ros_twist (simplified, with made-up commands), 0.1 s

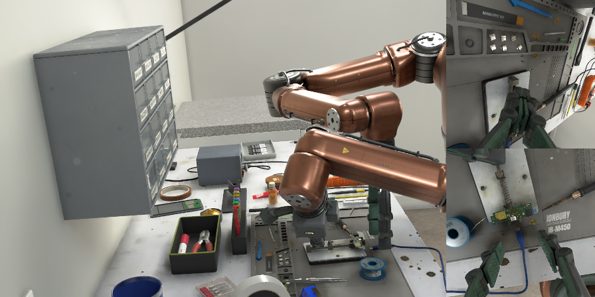R 469 -94 42, 0 0 -100, -55 -83 0, 59. L 581 -165 42, -50 -44 -75, -56 -49 67, 0. Camera 1329 639 592, -53 -80 -29, -82 57 -9

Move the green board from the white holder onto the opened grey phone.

right_twist: {linear: {x: 0.031, y: -0.018, z: 0.067}, angular: {x: -0.17, y: -0.37, z: 0.00}}
right_gripper: {position: 0.092}
left_twist: {linear: {x: 0.000, y: 0.000, z: 0.000}, angular: {x: 0.00, y: 0.00, z: 0.00}}
left_gripper: {position: 0.000}
